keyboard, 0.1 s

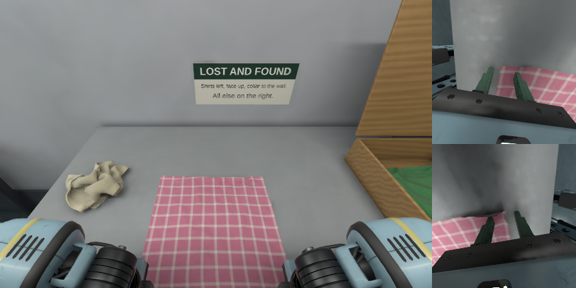R 176 590 121, -1 100 5, 1 5 -100, 44. L -179 591 122, 0 100 4, -1 -4 100, 44. Base. Head 0 40. Camera 604, 0 64 77, 100 0 0

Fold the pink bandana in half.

R> w2 x7 L> r1 w2 x7
